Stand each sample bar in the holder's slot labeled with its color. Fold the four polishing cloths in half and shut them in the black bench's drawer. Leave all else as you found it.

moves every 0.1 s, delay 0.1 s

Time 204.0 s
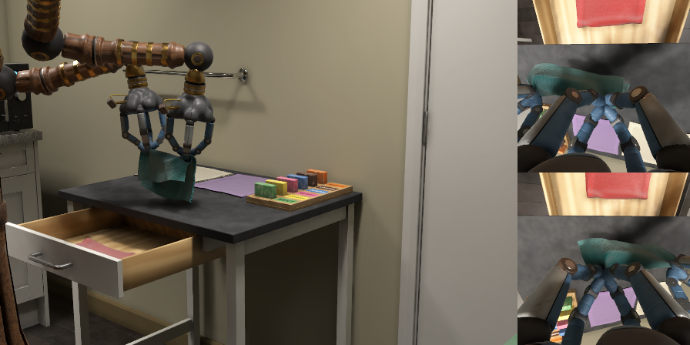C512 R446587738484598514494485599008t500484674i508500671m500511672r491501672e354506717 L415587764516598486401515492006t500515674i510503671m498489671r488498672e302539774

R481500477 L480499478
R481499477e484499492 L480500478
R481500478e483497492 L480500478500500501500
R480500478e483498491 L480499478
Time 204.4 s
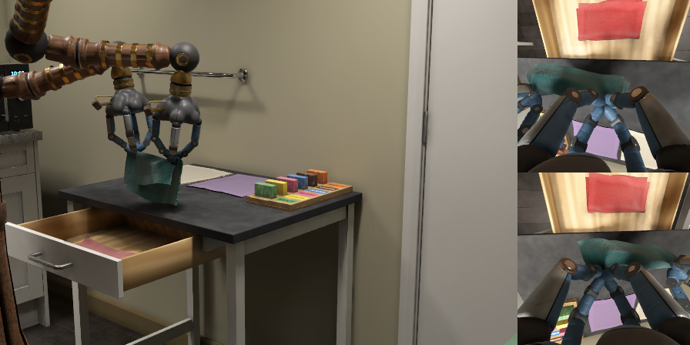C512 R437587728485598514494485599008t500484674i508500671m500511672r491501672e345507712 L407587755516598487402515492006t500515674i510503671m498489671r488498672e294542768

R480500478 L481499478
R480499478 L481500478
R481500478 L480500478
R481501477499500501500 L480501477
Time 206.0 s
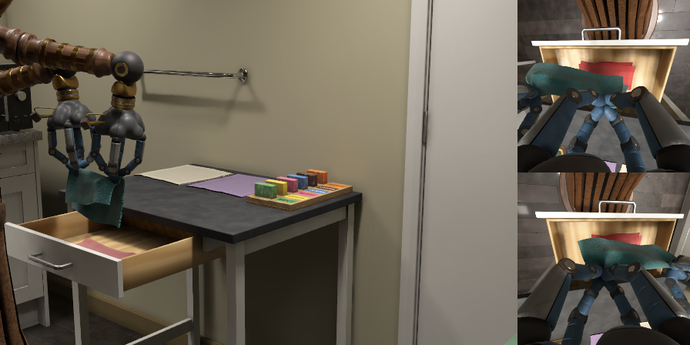C512 R404592691482598511494488599008t500484674i508499671m500511672r491501672e317498697 L373592718513598484401512492006t500515674i510503671m498489671r488498672e268540764

R491517489 L491517489
R494520492 L494521492
R497522495 L497522495e494499498
R499523497 L499522498e495500497
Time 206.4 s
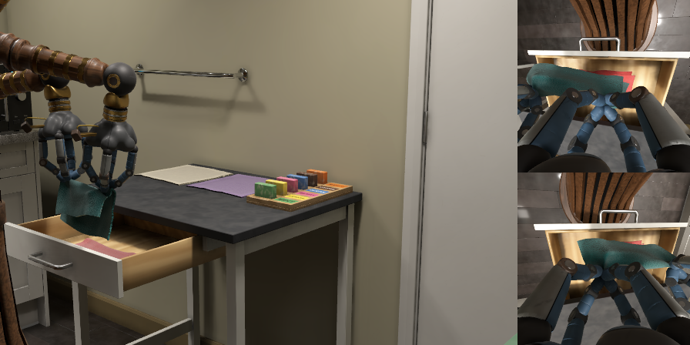C512 R400600687481598510495489599008t500484674i508499671m500511672r491501672e315500693 L369600713512598483401511491006t500515674i510503671m498489671r488498672e265538764

R500521497 L500521498
R500518498 L500518499
R500515499e501509493 L500515499
R500513499e499512487 L500513499
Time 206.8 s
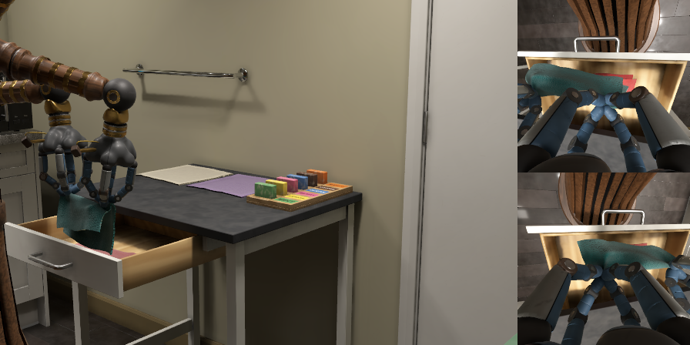C512 R399609686481598510495489599008t500484674i508499671m500511672r491501672e317503692 L368609713512598483401511491006t500515674i510503671m498489671r488498672e264539763

R500510499e497514482 L500510499
R500507498e496513481 L500507499
R500504498e498508488
hold
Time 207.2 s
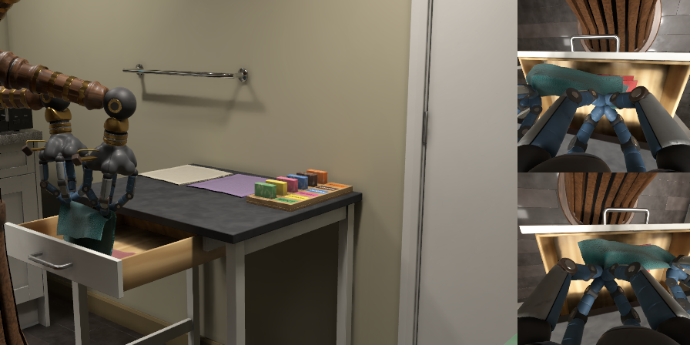C512 R399614686481598510495489599008t500484674i508499671m500511672r491501672e316509685 L369614713512598483401511492006t500515674i510503671m498489671r488498672e264539763

hold
L500500499
hold
hold
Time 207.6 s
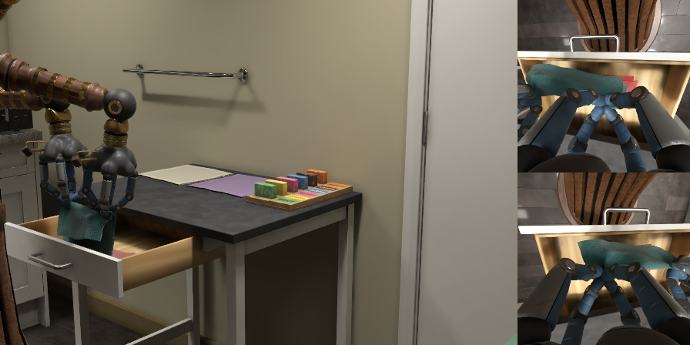C512 R399614686481598510495489599008t500484674i508499671m500511672r491501672e316510684 L368614713512598483401511491006t500515674i510503671m498489671r488498672e264539763

R501501499e500504495 L500501499
R501504499e499508489 L501504499
R501507499e499511485 L501507499
R501507499e499512483 L501509500
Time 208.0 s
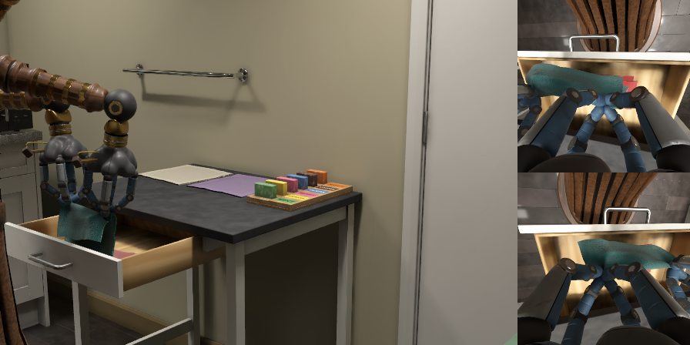C512 R399615686481598510495489599008t500484674i508499671m500511672r491501672e315511682 L369615713512598483401511491006t500515674i510503671m498489671r488498672e264539763

R501505499e500508488 L501511501
L502510501
L502506501
hold
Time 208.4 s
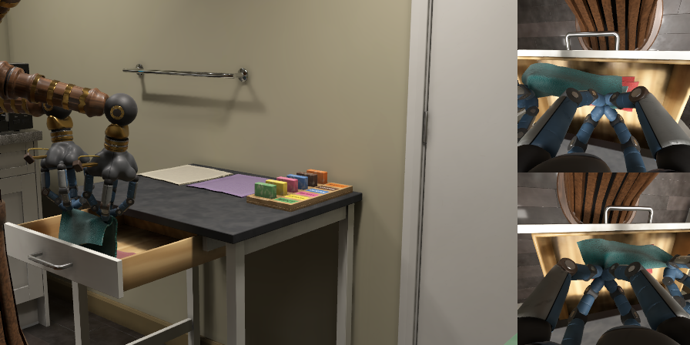C512 R400617686481598510495489599008t500484674i508499671m500511672r491501672e315515677 L369620713512598483401511491006t500515674i510503671m498489671r488498672e265539763

R500499499
hold
hold
hold
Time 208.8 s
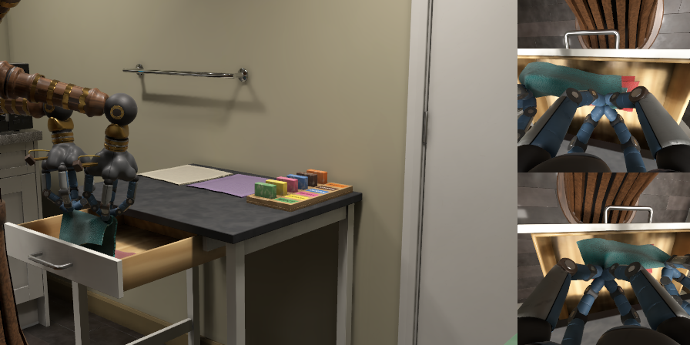C512 R400617687481598510495489599008t500484674i508499671m500511672r491501672e315514677 L369620714512598483401511491006t500515674i510503671m498489671r488498672e265539763

hold
hold
R501501500e503499506 L501500500
R502503501e505497513 L503501502499500500500
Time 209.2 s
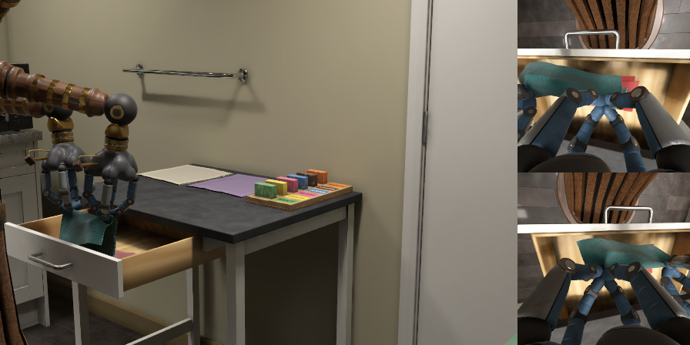C512 R400617687481598510495489599008t500484674i508499671m500511672r491501672e315514677 L369620714512598483401511491006t500515674i510503671m498489671r488498672e265539763

R504505502e508497516 L505503504
R505507503499500501500e510498517 L506505506
R505509504e512496521 L506507506500500501500
R506511505e513494523 L507508506
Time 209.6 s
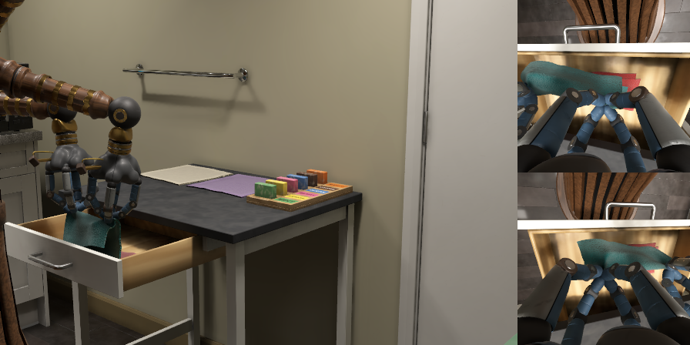C512 R401620688480598509495490599008t500484674i508499671m500511672r491501672e318514683 L372622716512598482401510491006t500515674i510503671m498489671r488498672e266540762

R506511505e511498515 L507508507
R505511505e507503505 L507509507501500499500
R505511504501500499500e505505501 L506509506
R505511504502500498500 L506509506502500499500m502527480
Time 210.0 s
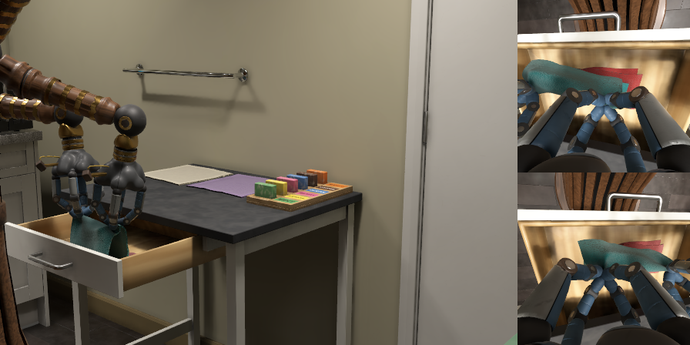C512 R404625691480598509495490599008t500484674i508499671m500511672r491501672e323513690 L375626719512598482401510491006t500515674i510503671m498489671r488498672e268541762

R505511505 L506510507502500498500
R506511505501500499500 L506510507502500498500
R506511505502500498500 L506510507
R505511505502500498500 L506510506502500499500
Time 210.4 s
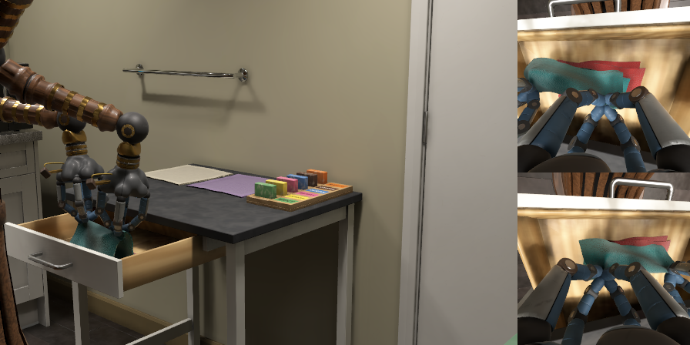C512 R406630694482598511494488599008t500484674i508500671m500511672r491501672e326516689 L377631723514598484401512492006t500515674i510503671m498489671r488498672e270542761

R506511505502500498500 L506510506502500498500e501503495
R506510504 L506510506502500498500
R505509503502500499500 L505508505
R504508504502500499500 L504507504502500499500
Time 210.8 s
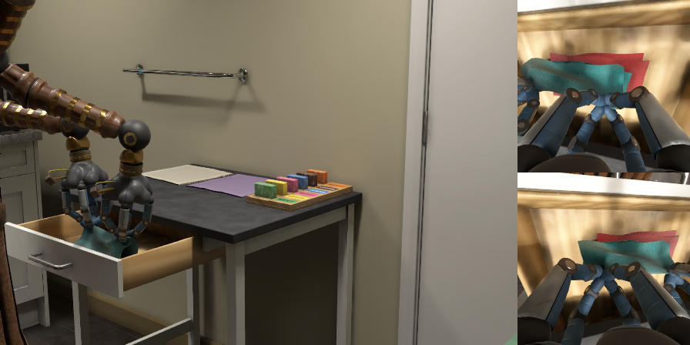C512 R408635696484598513494486599008t500484674i508500671m500511672r491501672e328518689 L380636726516598486401515492006t500515674i510503671m498489671r488498672e271543760

R503506503 L504505503
R502504501501500499500 L502503502
R501502500 L501502501
hold
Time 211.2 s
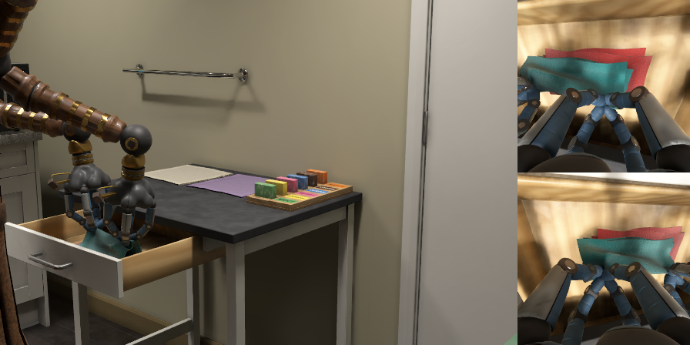C512 R410638698485598515494484599008t500484674i508500671m500511672r491501672e329520688 L382638728516598488401515493006t500515674i510503671m498489671r488498672e272543760

L500499499
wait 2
R501501499 L501501500501500499500
R502503500501500499500 L502503501
R503505501 L503505503501500499500
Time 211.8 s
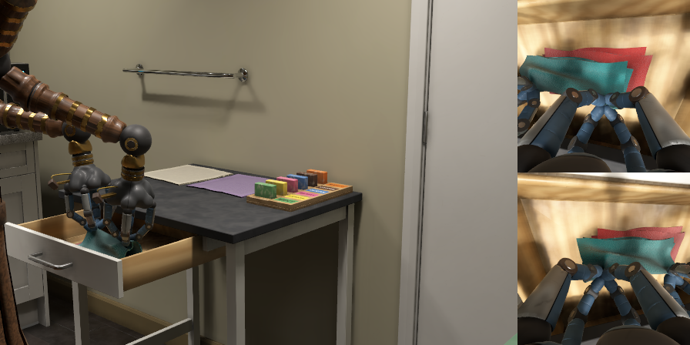C512 R410638698485598515494484599008t500484674i508500671m500511672r491501672e329520688 L382638728517598488402516493006t500515674i510503671m498489671r488498672e272543760

R503507502502500498500 L504506505502500499500
R503508502 L505507505502500498500
R503508502502500499500 L505508505502500498500
R504508502502500498500 L505508505502500499500
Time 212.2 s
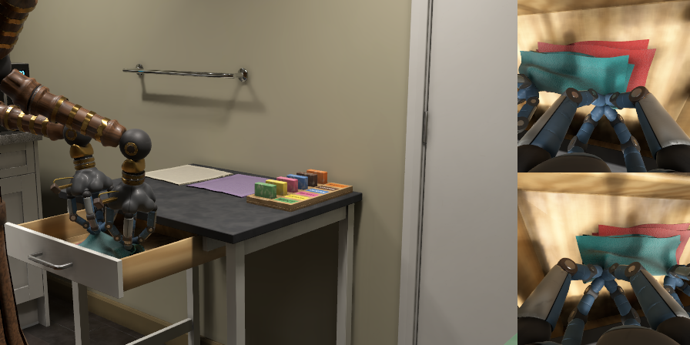C512 R411641699487598517494482598008t500484674i508500671m500511672r491501672e330521687 L384641730519598490402518493006t500515674i510503671m498489671r488498672e273544759

R503508502502500498500 L506508505502499499500
R503508502502500498500 L505508505502499498500
R504508502502500498500 L505508505502500498500
R503508502502500498500 L504507505502500498500
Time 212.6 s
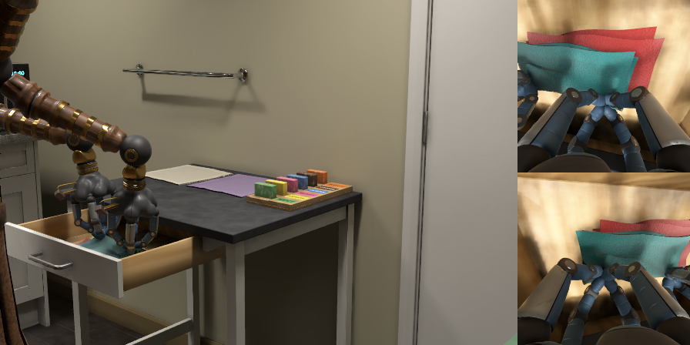C512 R413645701490598520493480598008t500484674i508500671m500511672r491501672e331523686 L386645733521598493402520493006t500515674i510503671m498489671r488498672e275545758

R503507502502500499500 L504506505502500498500
R502505501502500499500 L503506504502500499500
R502504501t500520487 L503504503
hold
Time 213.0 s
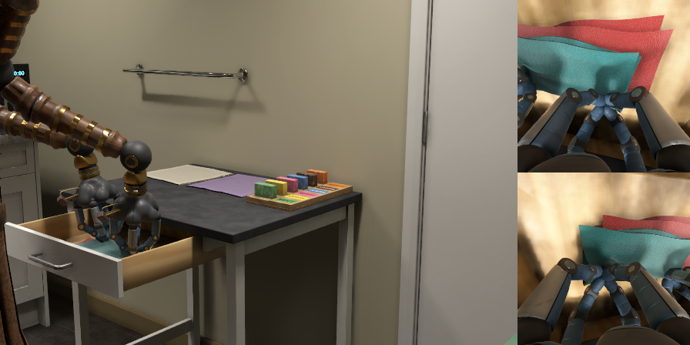C512 R414648703491597522493477597008t500484674i508500671m500511672r491501672e332525685 L388648735523597495403523494006t500515674i510503671m498489671r488498672e276545758

L500500500
Ri475500480m500472479r527499478
hold
Ri476500481m500473480r527499479 Lm502526480
R500498498t500512492i485500489m500482488r517499487 L500498499t500488492i483497488m502517488r519502487
R500496498t500497500i506500501m500502500r496499500 L500496499t500503500i503497501m502497501r499502500
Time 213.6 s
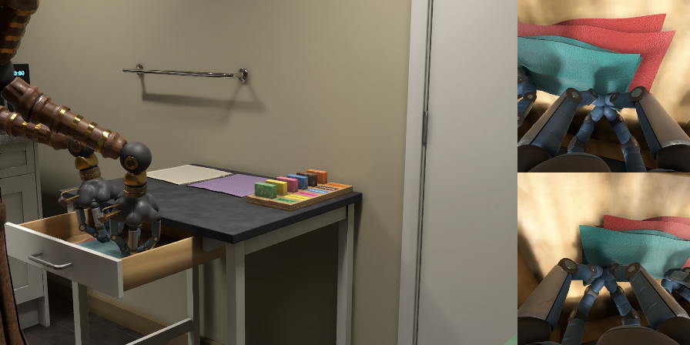C512 R414649703492597522493477597008t500484674i507500671m500511672r491501672e332525685 L389648736523597495403523494006t500515674i510503671m498489671r488498672e276546758

R500495499t500487504i521500507m500518506r480499506 L500495499t500514505i518497507m502482507r484502506
R500495499t500486505i524500508m500519506r477499507 L500495499t500515505i521498507m502480507r480502507
R500496499t500488504i519500506m500515505 L500496499t500515505i517499506m501483506r482501506e497500498
R500497499t500496502i508500503r492500503 L500497499t500510502i507500502m500493502r493500502
